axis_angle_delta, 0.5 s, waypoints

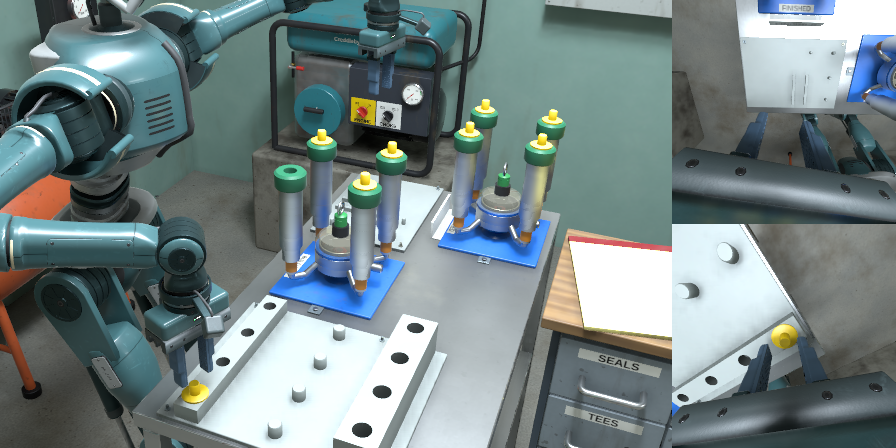R 313 -442 73, 0 0 -100, -54 -84 0, 34. L 479 271 272, 1 -1 -100, -40 -92 1, 42. Base. Camera 650 -1209 783, -15 86 -49, 98 18 2

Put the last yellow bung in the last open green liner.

right position: 0.0 -0.1 -2.9; rotation: -0.76 -0.59 -0.27 0.2
left position: 0.0 0.0 0.0
base: 0.0 0.0 0.0
